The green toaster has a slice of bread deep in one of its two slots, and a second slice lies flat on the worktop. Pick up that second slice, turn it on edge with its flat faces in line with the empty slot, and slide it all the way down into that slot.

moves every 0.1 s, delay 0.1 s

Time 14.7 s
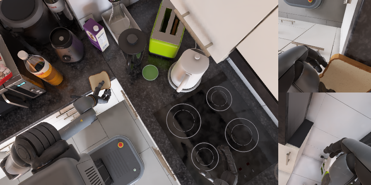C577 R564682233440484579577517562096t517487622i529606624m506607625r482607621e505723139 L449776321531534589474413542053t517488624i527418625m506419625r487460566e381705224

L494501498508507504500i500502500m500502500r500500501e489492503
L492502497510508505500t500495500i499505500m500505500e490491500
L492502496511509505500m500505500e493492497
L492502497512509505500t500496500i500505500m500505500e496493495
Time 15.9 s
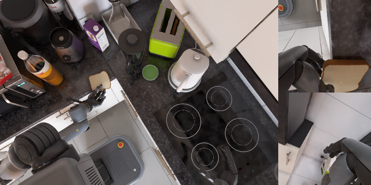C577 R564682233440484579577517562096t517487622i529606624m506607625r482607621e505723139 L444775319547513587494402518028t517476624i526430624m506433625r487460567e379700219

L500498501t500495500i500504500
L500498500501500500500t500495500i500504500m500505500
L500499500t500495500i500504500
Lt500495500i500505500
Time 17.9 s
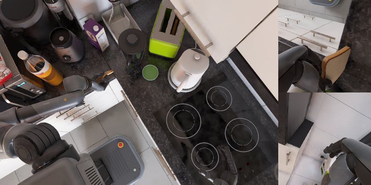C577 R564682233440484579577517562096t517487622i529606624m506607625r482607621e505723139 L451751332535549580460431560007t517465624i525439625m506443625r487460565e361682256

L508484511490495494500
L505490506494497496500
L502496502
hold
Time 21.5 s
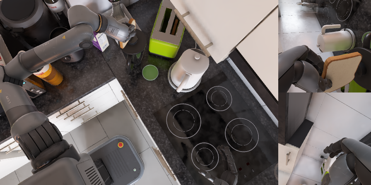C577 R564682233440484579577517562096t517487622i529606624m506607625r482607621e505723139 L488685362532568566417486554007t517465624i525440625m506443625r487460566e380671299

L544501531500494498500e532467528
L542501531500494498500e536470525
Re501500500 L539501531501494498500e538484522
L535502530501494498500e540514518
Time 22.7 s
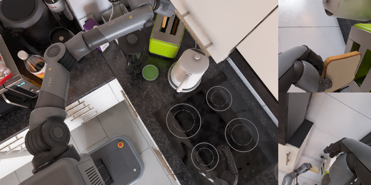C577 R564682233440484579577517562096t517487622i529606624m506607625r482607621e505723139 L531697395518568571407490534007t517465624i525440625m506444625r487460566e428670320

L506507503
hold
hold
hold
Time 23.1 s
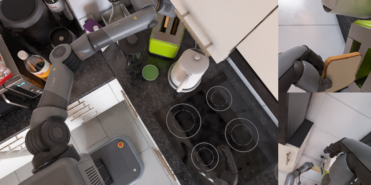C577 R564682233440484579577517562096t517487622i529606624m506607625r482607621e505723139 L533699396518568571406490533007t517465624i525440625m506444625r487460566e432672320

hold
hold
hold
hold
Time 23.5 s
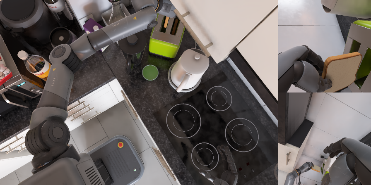C577 R564682233440484578577517562096t517487622i529606624m506607625r482607621e505723139 L533699396518568571406489533007t517465624i525440625m506444625r487460566e432672320

hold
hold
hold
hold
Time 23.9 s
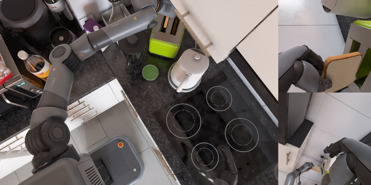C577 R564682233440484578577517562096t517487622i529606624m506607625r482607621e505723139 L533699396518568571406489533007t517465624i525440625m506444625r487460566e432672320

hold
hold
hold
hold
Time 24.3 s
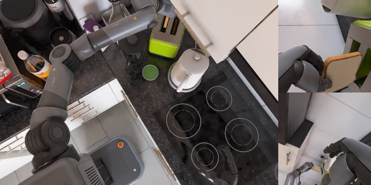C577 R564682233440484578577517562096t517487622i529606624m506607625r482607621e505723139 L533699396518568571406489533007t517465624i525440625m506444625r487460566e432672320

hold
hold
L500503503
L500508506
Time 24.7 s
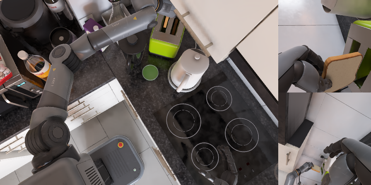C577 R564682233440484578577517562096t517487622i529606624m506607625r482607621e505723139 L533699396518568571406489533007t517465624i525440625m506444625r487460566e432672320

L500513506
L500515505
L500517502
L500517500499500500500
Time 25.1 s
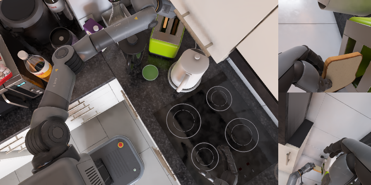C577 R564682233440484579577517562096t517487622i529606624m506607625r482607621e505723139 L533705399518568571406489533007t517465624i525440625m506444625r487460566e433674319

L499519500497500499500
L499521501495500497500
L499523501494500497500
L498524501493500497500
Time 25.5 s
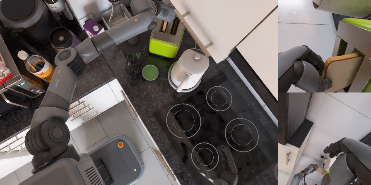C577 R564682233440484579577517562096t517487622i529606624m506607625r482607621e505723139 L533714399519571568406494534007t517465624i525440625m506444625r487460566e435677318

L499522500494500497500
L499518500496500498500
L499512500498500499500
L499507500
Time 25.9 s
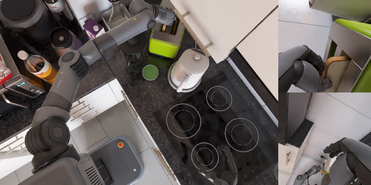C577 R564682233440484579577517562096t517487622i529606624m506607625r482607621e505723139 L532724399522575562406500534007t517465624i525440625m506444625r487460566e437680317

hold
hold
hold
hold
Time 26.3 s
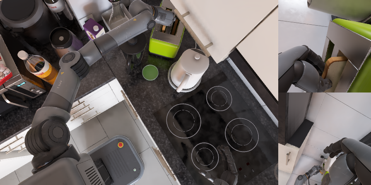C577 R564682233440484579577517562096t517487622i529606624m506607625r482607621e505723139 L532725399522575562406500534007t517465624i525440625m506444625r487460566e437680317

hold
hold
hold
hold
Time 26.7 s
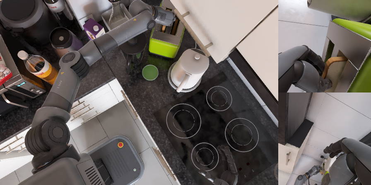C577 R564682233440484579577517562096t517487622i529606624m506607625r482607621e505723139 L532725399522575562406500534007t517465624i525440625m506444625r487460566e437680317

Li500501500m500499500
L500499500t499504500i500498500m500494500r500500501
Lt499502500i500499500m500496500
L500498500t499506500i500496500m500493500
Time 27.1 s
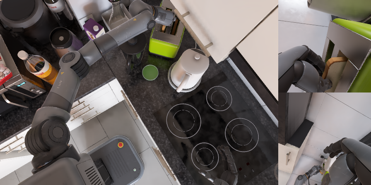C577 R564682233440484579577517562096t517487622i529606624m506607625r482607621e505723139 L532725399522575562406500534010t517467624i525439625m506441625r487460566e438680317

L500498500t500503500m500497500
L500496499t500505500i500495500m500495500
L500492498
L499486496t500505500i500496500m500495500
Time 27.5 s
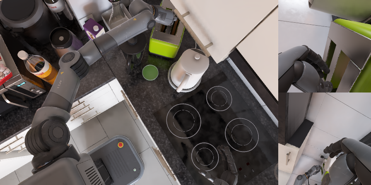C577 R564682233440484579577517562096t517487622i529606624m506607625r482607621e505723139 L532723399522575562406500534020t517471624i525435625m506435625r487460567e437680317

L498480493t500503500i500497500
L497476487t500505500i500496500m500496500
L498473480i500496500m500497500
L498471472t500505500i500495500m500496500
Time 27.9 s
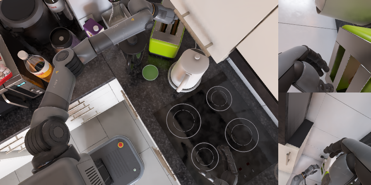C577 R564682233440484578577517562096t517487622i529606624m506607625r482607621e505723139 L531714395522575562406500534029t517476624i526431625m506431625r487460567e432678318

L498470464m500496500
L499471460t500504500i500496500m500496500
L499472459t500503500i500496500m500496500e477488500
L499476465t500505500i500496500m500496500
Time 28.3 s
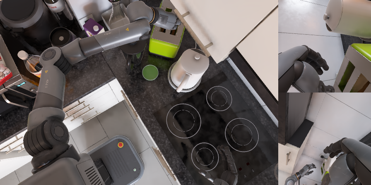C577 R564682233440484578577517562096t517487622i529606624m506607625r482607621e505723139 L531701379522575562406500534038t516480624i526426625m506426625r487460567e422675318

L499482475t500507500i501494500m500494500
L500491487
L500497496
hold
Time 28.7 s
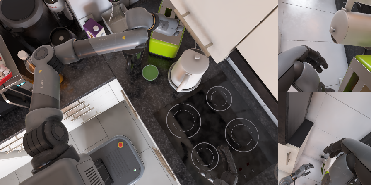C577 R564682233440484578577517562096t517487622i529606624m506607625r482607621e505723139 L531695369522575562406500534050t516487624i527420625m506420625r487460567e416671318

hold
L500500500
hold
hold
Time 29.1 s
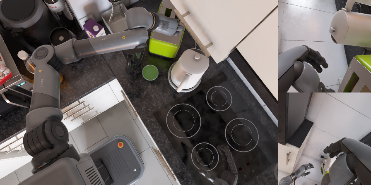C577 R564682233440484579577517562096t517487622i529606624m506607625r482607621e505723139 L531695370522575562406500534052t516487624i527419625m506419625r487460567e416671318

hold
hold
hold
hold
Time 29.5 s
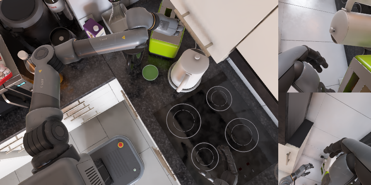C577 R564682233440484579577517562096t517487622i529606624m506607625r482607621e505723139 L531695370522575562406500534052t516487624i527419625m506419625r487460567e416671318

hold
hold
hold
hold
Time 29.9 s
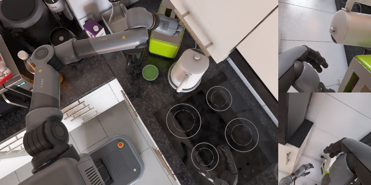C577 R564682233440484579577517562096t517487622i529606624m506607625r482607621e505723139 L531695370522575562406500534052t516487624i527419625m506419625r487460567e416671318

done
